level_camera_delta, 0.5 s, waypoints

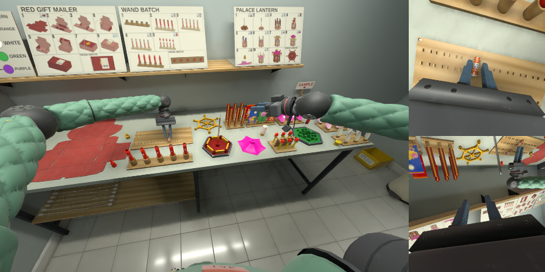R 236 312 544, -57 42 70, -78 0 -63, 36. L -226 565 634, 7 90 -42, -99 1 -14, 21. Base. Camera 614, 0 67 75, 100 0 0

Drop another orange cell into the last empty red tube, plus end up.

R501500501500500500500 L499527502501500501500 B500500500
